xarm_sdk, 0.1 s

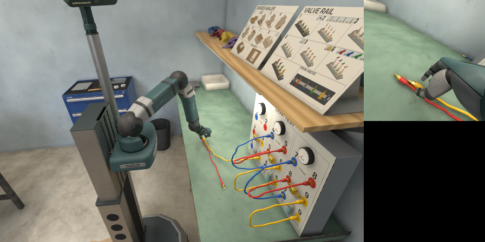R 464 412 37, -11 36 -93, 96 27 0, 13, tips 15 27 124, 16 67 125, 6 43 74. Base. Camera 264 -769 909, 3 86 -52, 100 -7 -6
arm.set_servo_cartesian([464.4, 412.1, 36.7, -179.8, -22.1, 105.6])
arm.set_gripper_position(117)
arm.move_thumb(15.2, 27.1, 124.2)
arm.move_index(15.6, 67.4, 125.0)
arm.move_middle(6.3, 43.2, 73.8)
base.move(0.0, 0.0, 0.0)

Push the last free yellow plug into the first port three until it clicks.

arm.set_servo_cartesian([465.9, 415.1, 23.6, -179.8, -22.3, 105.9])
arm.set_gripper_position(51)
arm.move_thumb(16.2, 34.1, 122.2)
arm.move_index(16.6, 60.4, 123.0)
arm.move_middle(6.3, 43.3, 73.6)
base.move(0.2, 0.0, 0.0)
